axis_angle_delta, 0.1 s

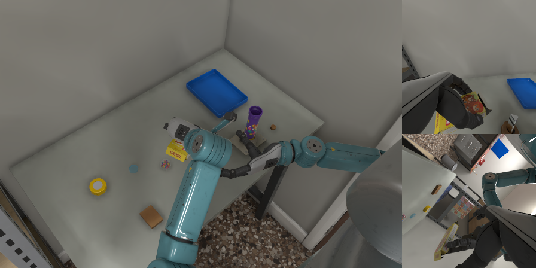R 469 -83 181, 94 34 0, -34 93 14, 96, tips 15 -30 113, 21 123 113, 4 124 114. L 569 -47 181, 22 -51 -83, -93 -35 -3, 51, tips 15 -14 124, 21 -79 125, 4 -80 125. Base. Camera 144 357 940, 42 -44 -79, -67 -74 6

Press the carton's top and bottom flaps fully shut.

right position: 2.0 2.6 -0.7; rotation: -0.10 0.70 0.70 0.6; thumb: 0.0 -0.1 0.0; index: 0.0 0.0 0.0; middle: 0.0 0.0 0.1
left position: 0.0 0.0 -0.1; gripper: 3.7; thumb: 0.2 -3.1 -0.7; index: -0.1 2.0 -0.4; middle: 0.0 1.1 -0.3
base: 0.0 0.0 0.0
